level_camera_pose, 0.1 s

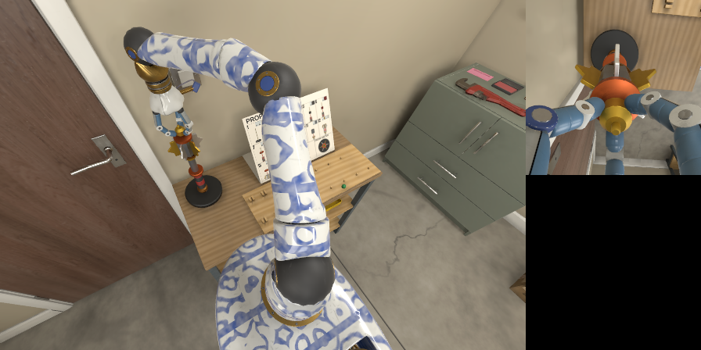R -259 499 532, 2 100 2, 7 2 -100, 24, tips 0 -18 146, 19 9 146, -17 11 145. Base. Head -29 54. Camera 867, 0 81 58, 100 0 0
R435625383502600502507502400024t500500500i500500500m500500500 B500500500 E500500

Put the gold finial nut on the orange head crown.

R435625383502600502461503408009t500515492i479490489m517489490
